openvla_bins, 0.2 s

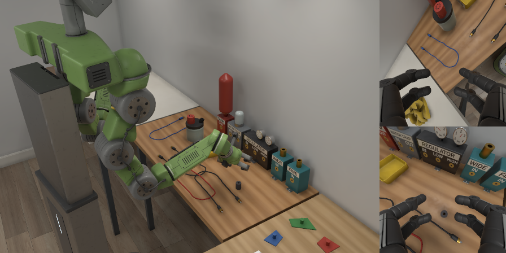R 203 153 1573, 42 38 82, 84 18 -52, 52, tips 18 -38 141, 18 29 131, -18 29 131, -18 -29 131. L -254 -122 1881, 45 57 69, -23 82 -53, 51, tips 18 38 140, 18 -29 131, -18 -29 131, -18 29 131. Base. Camera 1061, -5 -86 -51

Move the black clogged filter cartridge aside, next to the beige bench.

138 136 136 132 131 143 81 128 135 124 128 126 128 128 126 128 128 130 128 152 128 128 146 143 174 83 128 121 125 128 129 128 128 129 128 128 126 128 128 128 128
